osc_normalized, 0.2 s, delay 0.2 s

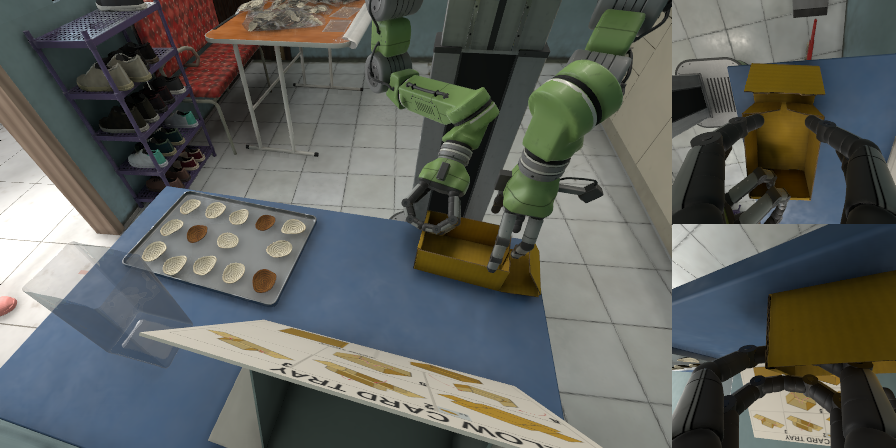R 437 -99 51, 71 -22 -67, 30 95 0, 3, tips 18 -11 130, 18 9 129, -18 5 130, -18 -6 130. L 453 43 93, 0 0 -100, 100 -8 0, 45, tips 18 31 147, 18 -30 147, -18 -71 147, -18 72 146. Base. Camera 901 -126 555, -65 -21 -73, -26 96 -5

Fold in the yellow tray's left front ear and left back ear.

[0.002, -0.001, -0.001, 0.000, 0.000, 0.000, 1.00, 0.000, 0.000, 0.000, 0.000, -0.003, -0.006, 0.000, 0.000, 0.000, 0.000, 0.000, 0.000, 0.003, 0.001, 0.000, 0.000, 0.000, 0.000, 0.26, 0.000, 0.000, 0.000, 0.000, 0.000, 0.000, 0.000, 0.000, 0.000, 0.000, 0.000, 0.000, 0.000, 0.000, 0.000]
